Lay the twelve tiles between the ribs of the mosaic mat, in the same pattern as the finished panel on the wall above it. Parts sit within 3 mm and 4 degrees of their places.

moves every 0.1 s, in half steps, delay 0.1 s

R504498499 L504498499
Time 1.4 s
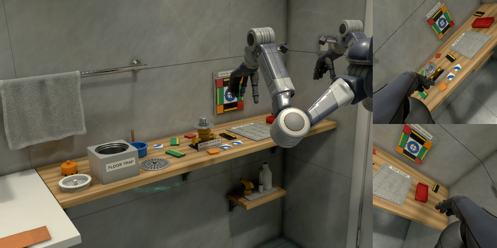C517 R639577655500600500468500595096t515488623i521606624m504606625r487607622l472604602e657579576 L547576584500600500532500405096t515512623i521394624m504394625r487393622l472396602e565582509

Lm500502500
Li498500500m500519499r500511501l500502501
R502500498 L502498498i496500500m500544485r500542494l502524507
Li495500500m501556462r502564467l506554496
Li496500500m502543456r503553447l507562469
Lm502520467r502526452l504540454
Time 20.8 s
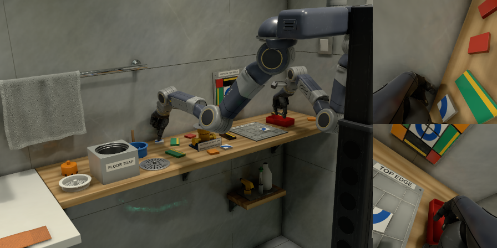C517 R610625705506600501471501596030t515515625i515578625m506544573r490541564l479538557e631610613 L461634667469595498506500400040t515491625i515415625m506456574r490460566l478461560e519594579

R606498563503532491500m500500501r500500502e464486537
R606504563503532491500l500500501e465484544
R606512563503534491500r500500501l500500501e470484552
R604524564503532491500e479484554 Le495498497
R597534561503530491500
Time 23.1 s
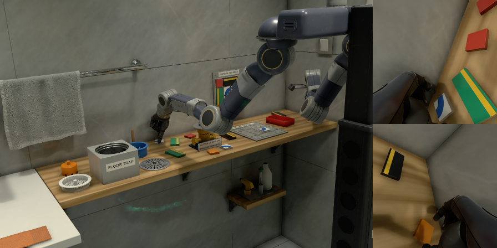C517 R651635729517599497515500599031t515515625i515578625m506544574r490540566l479539560e623604632 L461638667469595497507500400040t515491625i515415625m506456574r490460566l478461560e520595578

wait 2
L502504498
Li501500500
Lt501495500i501504500
L502502498i501505500
L502498498
Li500505500
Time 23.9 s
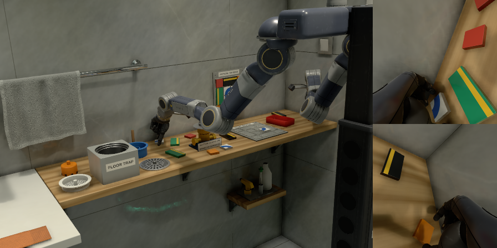C517 R651635729517599497515500599031t515515625i515578625m506544574r490540566l479539560e623604632 L461640667468595497507500400038t514490625i515417625m506456574r490460566l478461560e520595578

Lt500497500i500505500
Lt500497500i500505500
Lt500496500i500505500
Lt500496500i500505500
Lt500496500i500505500
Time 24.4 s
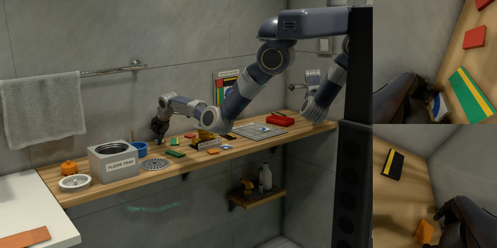C517 R651635729517599497515500599031t515515625i515578625m506544574r490540566l479539560e623604632 L461640667469595497507500400030t515485625i515423625m506456574r490460566l478461560e520595578

Lt500496500i500505500
Lt500495500i500505500
Lt500495500i500505500
Lt500499500i500503500
Lt501495499i501506499m500500499r500500499
Lt501490498i501511498m500500497r500500497l500500497
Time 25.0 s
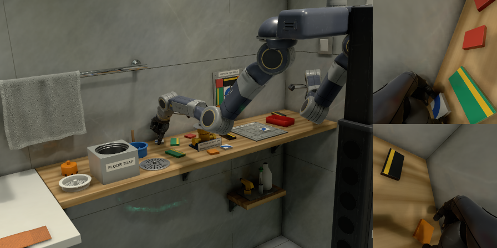C517 R651635729517599497515500599031t515515625i515578625m506544574r490540566l479539560e623604632 L461640667469595498507500400023t515480625i515428626m506456574r490460566l478461560e520595578

Lt501485497i502515496l501500497
L502498500m500500497r500500497
L502486498t501490498i502512497m500500497r500500497l501499497
L506472499t501493499i501507499m500500497
L528470508502508500500m500500497r500500497
L556474517504518499500m500500497r500500497l500500498
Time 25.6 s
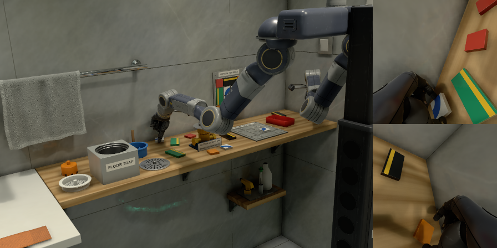C517 R651635729517599497515500599031t515515625i515578625m506544574r490540566l479539560e623604632 L462637667469595498507500400022t515480624i515429625m506456569r490460561l479460555e520595578

L583476525506526499500m500500497r500499498
L602474530506530499500
L611480530506532499500
L612484528508534499500m500499499r500499499l500499499e519514495
L611488524508534499500t500491498i501509498e517512495
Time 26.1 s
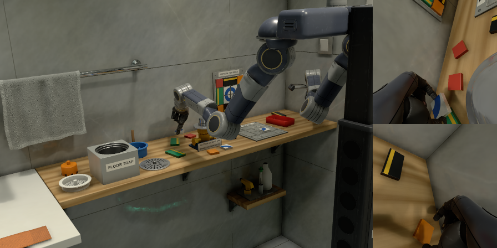C517 R651635729517599497515500599031t515515625i515578625m506544574r490540566l479539560e623604632 L487631675470595511480505402022t515480624i515429625m506456565r490459559l479460553e525599576

L611492522506532497500t500492499i501508499e518512499
L613494520506532497500t500493499
L614494515506532497500
L613496511506532497500
L615498507505532495500
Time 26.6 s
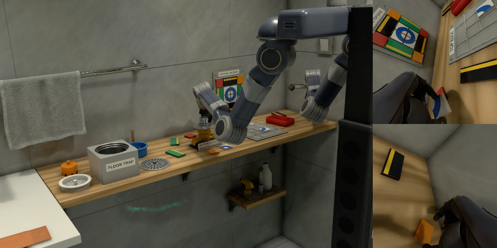C517 R651635729517599497515500599031t515515625i515578625m506544574r490540566l479539560e623604632 L518629681478594525452511413023t515480624i515429626m506455565r490458558l478459552e531603575

L614498503505530495500
L614500501505530495500
L615502499505530495500
L613506499505530495500
L613510497505530495500
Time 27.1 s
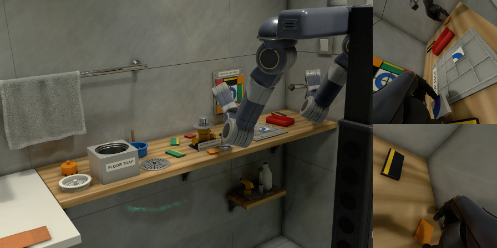C517 R651635729517599497515500599031t515515625i515578625m506544574r490540566l479539560e623604632 L550630682490594534430517431023t515480624i515429626m506455565r490458558l478459552e537606575

L608512494503528495500
L588514493503522495500e506500509
L564512495501516496500
L532506497502508498500t501492499
hold
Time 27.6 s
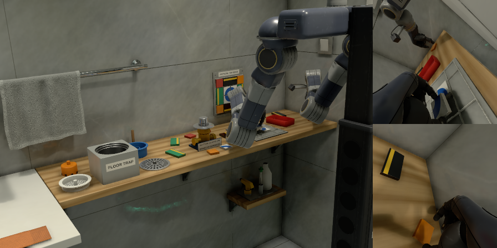C517 R651635730517599497515500599031t515515625i515578625m506544574r490540566l479539560e623604632 L574633682501593537418521448023t515480624i515429626m506455565r490458558l478459552e541607577

hold
hold
hold
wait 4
L500510498
L500520500
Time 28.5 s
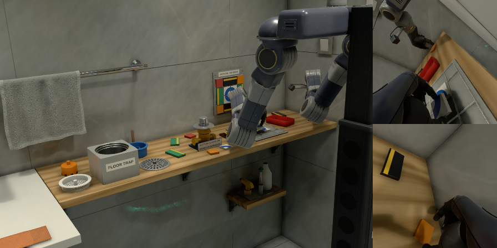C517 R651635730517599497515500599031t515515625i515578625m506544574r490540566l479539560e623604632 L574633682501593537418522448023t515480624i515429626m506455565r490458558l478459552e541607577

L500520500
L500514498
hold
hold
Lt502491499i501510498r499499499
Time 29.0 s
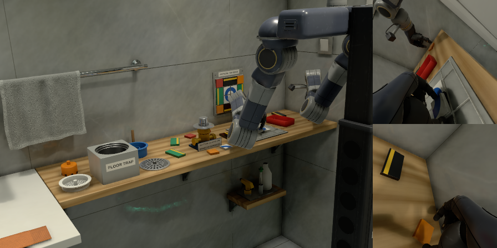C517 R651635729517599497515500599031t515515625i515578625m506544574r490540566l479539560e623604632 L574637682501593538418522448022t514479624i515429626m506455565r490458558l478459552e542608576

Lt502489498i501512497m500500499l500500499
L500498498t502488498i501513497r500499498
Lm500500498
Ll500499499
hold
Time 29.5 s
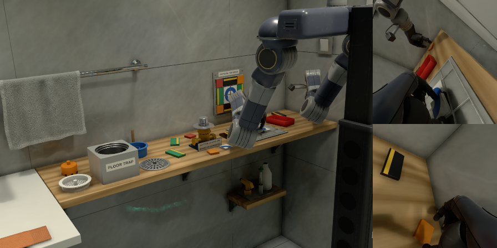C517 R651635730517599497515500599031t515515625i515578625m506544574r490540566l479539560e623604632 L574637682501593537417522448022t515479624i515429625m506455563r490457556l478459551e542608576

Lt501490498i501511498
L502500498t501496499i501504499
L502502498t500501500i500499500l500501501
Lt500502500i500498500
L500498498t500503500i500497500
L500488498t500505500i500497500
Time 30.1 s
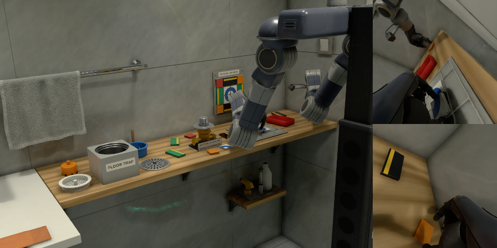C517 R651635729517599497515500599031t515515625i515578625m506544574r490540566l479539560e623604632 L574637682501593537418522448024t514480624i515427626m506455563r490457556l478459552e542608576

L498474498t501507500i501494500m500501504r500501504l501500501
L479472495494502501500t500503500i500496500m500501506l502503503
L454478491486506500500m500499507r500503504l501502505
L425486490476508500500t500499500m500500506r500501505l500500504
L405492488470510503500m500500506r500501505l500500503
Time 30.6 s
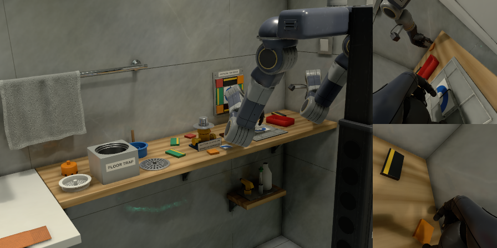C517 R651635729517599497515500599031t515515625i515578625m506544574r490540566l479539560e623604632 L567632680501595530416518449032t515485624i515422626m506456569r490459560l479461555e535604581

L396498487468512503500m500501504
L398504485468510501500l501501503
L416508486472508503500m500500501r500500502l500500502
L439512490480506503500
L469510495488502502500
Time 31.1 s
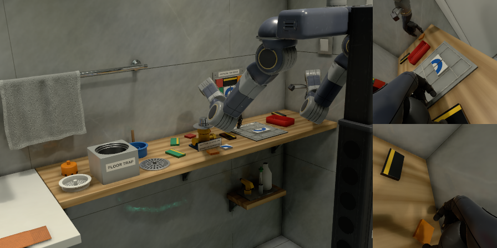C517 R651635730517599497515500599031t515515625i515578625m506544574r490540566l479539560e623604632 L541633677501600503411502454031t515485624i515422626m506456574r490460566l479461559e524592591

L489504498
L500498498
hold
hold
hold
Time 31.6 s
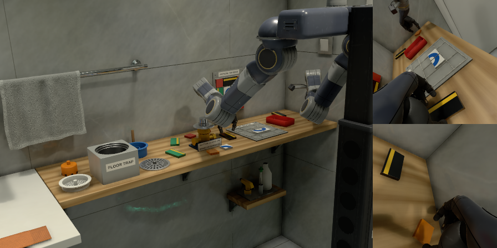C517 R651635729517599497515500599031t515515625i515578625m506544574r490540566l479539560e623604632 L539634676500600500411500454031t515485624i515422626m506456574r490460566l478461559e524591592

L502500498
L504500497
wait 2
L500518498t500497500i500503500
L500534498t500495500i500506500
L502530498
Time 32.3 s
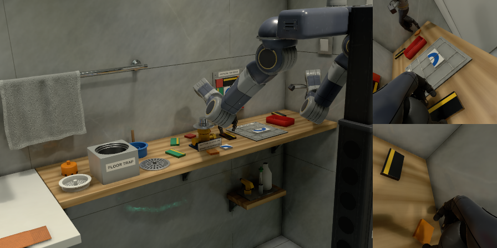C517 R651635729517599497515500599031t515515625i515578625m506544574r490540566l479539560e623604632 L539636676500600500411500454030t515484624i515422626m506456574r490460566l478461559e524592592

L502514500t500496500i500506500
L502504498t500496500i500506500
L500502498t500501500i500506500
Lt501496500i501506499r500500499
Lt501491498i502511497m500500497r500500497l501500498
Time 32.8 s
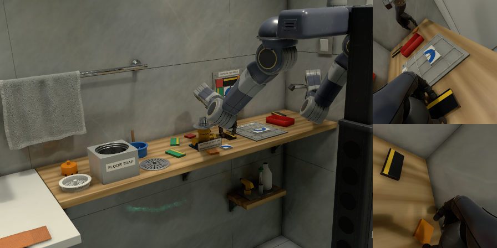C517 R651635729517599497515500599031t515515625i515578625m506544574r490540566l479539560e623604632 L539640676500600500411500454024t515481624i515428626m506456574r490460566l478461559e525592592

Lt501485497i502514496
L499500496m500500497r500500497l501499497
L499488496t500485497i501514497m500500497r500500497
L502476498500498500500t501486497m500500497l501500498
L510472509502486500500m500500497r500500497l500500498e493498497
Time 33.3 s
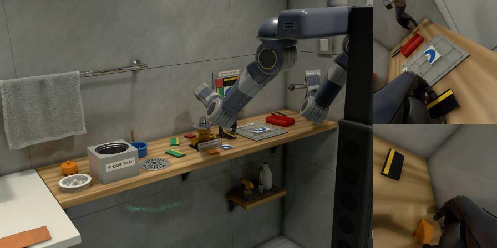C517 R651635730517599497515500599031t515515625i515578625m506544574r490540566l479539560e623604632 L539639676500600500411500454021t515479624i515429625m506456570r490460562l479460556e525592592

L519480517500470500500
L529484526500454500500i502515497m500500497r500500497l500500498
L536486531500442500500
L538488534500438502500m500500497r500499497l500499498
L538490534500438500500
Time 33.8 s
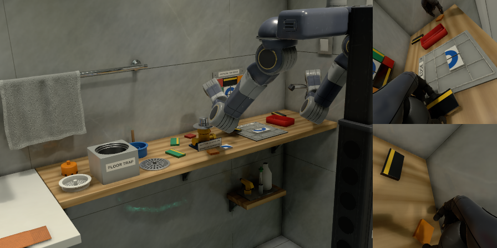C517 R651635729517599497515500599031t515515625i515578625m506544574r490540566l479539560e623604632 L546634684500600500440499420021t515479624i515429626m506456566r491460558l479460553e529596589

L538492534500438500500m500499498l500499498
L538494534500438500500m500499498r499499499
L538494534502438500500
L536494534502438500500
L536498533500438500500r500498499l500499499
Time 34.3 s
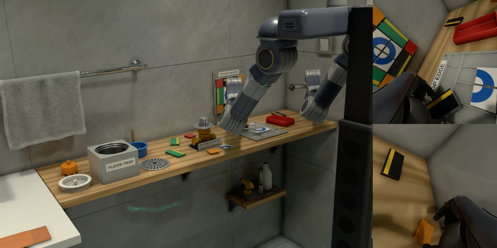C517 R651635730517599497515500599031t515515625i515578625m506544574r490540566l479539560e623604632 L557633694500600500493500400022t515479624i515429626m506455563r490458556l478459551e537599593

L536498534500438500500
L536500534500438502500
L534502533500440502500
L529504526502450500500
L521504517502464500500
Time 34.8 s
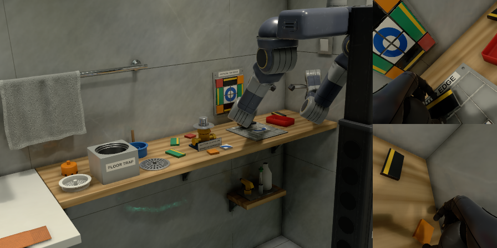C517 R651635730517599497515500599031t515515625i515578625m506544574r490540566l479539560e623604632 L565633702500600499542500409022t515479624i515429626m506455563r490457556l478458550e546595604

L509502507500480500500
hold
hold
hold
hold
